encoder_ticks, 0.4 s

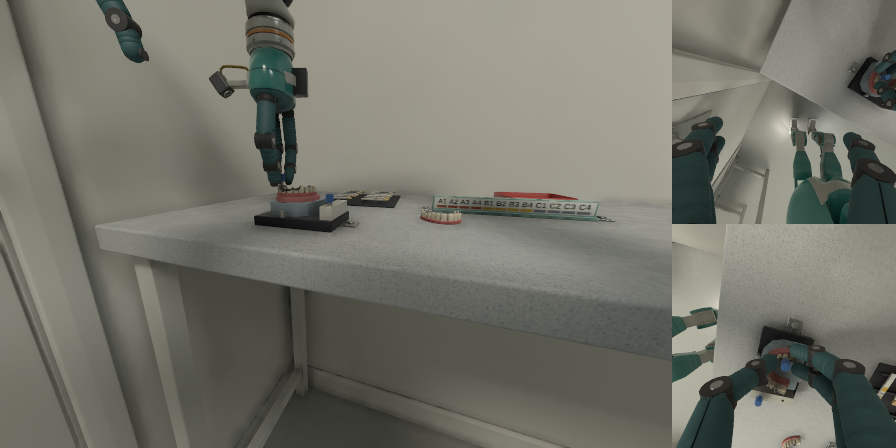R joints 140 35 -97 78 118 -80 75, 524 39 70, -1 1 -100, 99 -13 -1, 13, tips 0 -15 146, 12 14 146, -12 15 146. L joints 162 -17 110 106 61 100 -146, 452 231 192, 0 0 -100, 0 -100 0, 126, tips 0 75 145, 12 -74 147, -12 -74 147. Torso joints 366. Base. Camera 186 -10 78, 96 -10 -24, -11 -99 0
3643,2441,945,2932,3388,1133,2904,13,0,-15,146,12,14,146,-12,15,146,3892,1859,3301,3258,2747,3188,382,126,0,75,145,12,-74,147,-12,-74,147,366,0,0,2048

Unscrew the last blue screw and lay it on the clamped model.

3688,2434,866,2925,3453,1177,3478,13,0,-16,145,12,14,146,-12,15,146,3893,1859,3301,3257,2747,3188,382,126,0,75,145,12,-74,147,-12,-74,147,366,0,0,2048
